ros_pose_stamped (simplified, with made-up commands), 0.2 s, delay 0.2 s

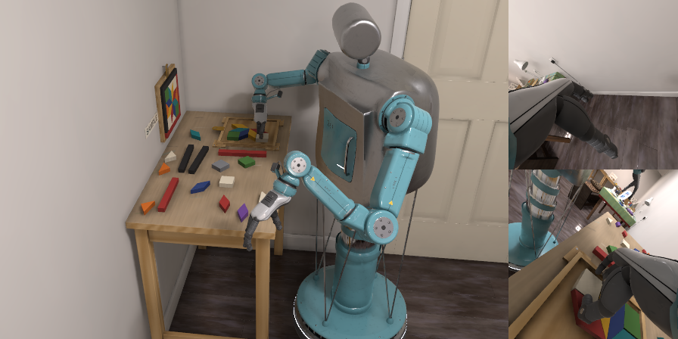R 181 -502 27, -3 0 -100, 49 87 -1, 31, tips 15 16 108, 16 79 108, 6 45 62. L 507 242 148, 0 0 -100, -95 -31 0, 96, tips 15 12 123, 21 -106 124, 4 -106 125. Base. Camera 966 1262 1052, -33 -78 -53, -92 39 0
right_pose: {position: {x: 0.1808, y: -0.5019, z: 0.0266}, orientation: {x: -0.253, y: -0.967, z: 0.001, w: 0.013}}
right_gripper: {position: 0.0310}
right_thumb: {thumb_x: 0.0152, thumb_y: 0.0158, thumb_z: 0.1082}
right_index: {index_x: 0.0157, index_y: 0.0789, index_z: 0.1080}
right_middle: {middle_x: 0.0064, middle_y: 0.0448, middle_z: 0.0622}
left_pose: {position: {x: 0.5073, y: 0.2417, z: 0.1484}, orientation: {x: 0.808, y: -0.589, z: -0.001, w: 0.000}}
left_gripper: {position: 0.0960}
left_thumb: {thumb_x: 0.0152, thumb_y: 0.0120, thumb_z: 0.1231}
left_index: {index_x: 0.0212, index_y: -0.1056, index_z: 0.1242}
left_middle: {middle_x: 0.0041, middle_y: -0.1062, middle_z: 0.1253}
base: {forward: 0.0000, left: 0.0000, turn_left: 0.000}

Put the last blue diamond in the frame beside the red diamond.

right_pose: {position: {x: 0.2043, y: -0.4852, z: 0.0538}, orientation: {x: -0.237, y: -0.971, z: 0.002, w: 0.006}}
right_gripper: {position: 0.0259}
right_thumb: {thumb_x: 0.0155, thumb_y: 0.0173, thumb_z: 0.1066}
right_index: {index_x: 0.0159, index_y: 0.0759, index_z: 0.1071}
right_middle: {middle_x: 0.0065, middle_y: 0.0432, middle_z: 0.0742}
left_pose: {position: {x: 0.5073, y: 0.2417, z: 0.1485}, orientation: {x: 0.808, y: -0.589, z: -0.001, w: 0.000}}
